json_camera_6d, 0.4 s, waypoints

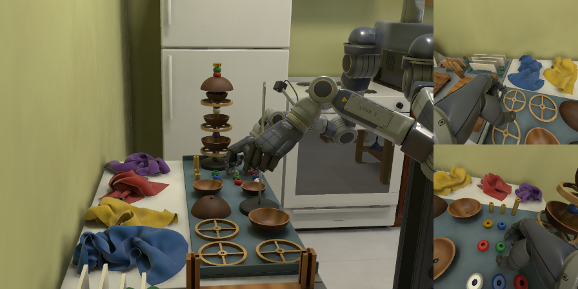R 72 98 1673, -9 99 -14, -98 -6 19, 27, tips 15 17 124, 15 76 125, 6 44 75, -10 40 67, -22 39 60. L 96 59 1135, -28 80 54, 74 -18 65, 29, tips 15 -16 125, 15 -78 125, 7 -43 75, -10 -40 66, -21 -39 60. Base. Camera 601, 1 -96 -28
{"right": {"position": [0.072, 0.098, 1.673], "rotation": [-0.174, -0.158, -0.972, -0.980, -0.065, 0.186], "gripper": 0.027, "thumb": [0.015, 0.017, 0.124], "index": [0.015, 0.076, 0.125], "middle": [0.006, 0.044, 0.075], "ring": [-0.010, 0.040, 0.067], "little": [-0.022, 0.039, 0.060]}, "left": {"position": [0.096, 0.059, 1.135], "rotation": [-0.615, -0.577, 0.538, 0.738, -0.181, 0.650], "gripper": 0.029, "thumb": [0.015, -0.016, 0.125], "index": [0.015, -0.078, 0.125], "middle": [0.007, -0.043, 0.075], "ring": [-0.010, -0.040, 0.066], "little": [-0.021, -0.039, 0.060]}, "base": [0.000, 0.000, 0.000]}

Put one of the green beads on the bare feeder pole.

{"right": {"position": [0.071, 0.110, 1.671], "rotation": [-0.173, -0.157, -0.972, -0.981, -0.066, 0.185], "gripper": 0.027, "thumb": [0.015, 0.018, 0.125], "index": [0.015, 0.076, 0.125], "middle": [0.006, 0.044, 0.075], "ring": [-0.010, 0.040, 0.067], "little": [-0.021, 0.039, 0.060]}, "left": {"position": [0.096, 0.058, 1.135], "rotation": [-0.615, -0.576, 0.538, 0.738, -0.181, 0.650], "gripper": 0.029, "thumb": [0.015, -0.016, 0.125], "index": [0.015, -0.077, 0.126], "middle": [0.007, -0.043, 0.075], "ring": [-0.010, -0.040, 0.066], "little": [-0.021, -0.039, 0.060]}, "base": [0.000, 0.000, 0.000]}
